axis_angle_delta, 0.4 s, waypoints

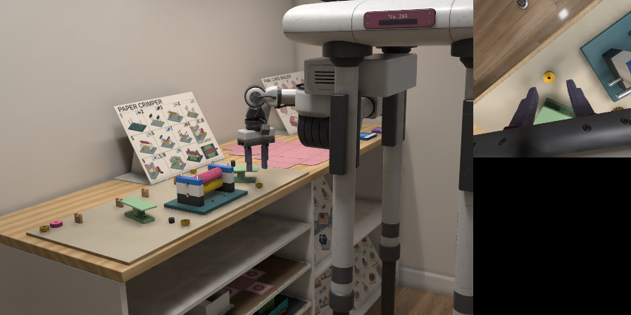R 560 -181 941, 0 1 -100, 41 91 1, 46. Base. Camera -369 1233 1381, 56 -79 -23, -82 -57 -4

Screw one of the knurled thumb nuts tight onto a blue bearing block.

position: -0.3 -0.4 -1.9; rotation: 0.02 0.03 1.00 2.8
base: 0.0 0.0 0.0
